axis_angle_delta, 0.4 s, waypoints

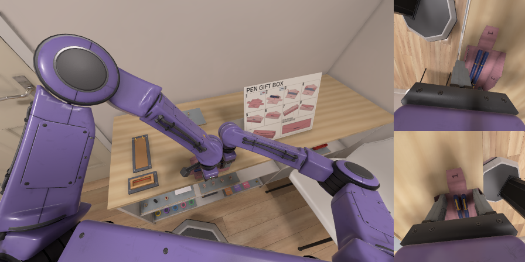R 444 -67 793, 0 0 -100, -91 -41 0, 62. L 350 3 826, 0 0 -100, 91 42 0, 0. Base. Head 8 52. Camera 123 10 1412, 61 9 -79, 14 -99 0

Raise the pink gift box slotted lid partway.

right position: -0.1 0.0 -0.7; rotation: 0.06 0.37 0.93 0.4; gripper: 6.2
left position: -1.3 -0.1 0.5; rotation: 0.00 0.00 1.00 2.0
base: 0.0 0.0 0.0
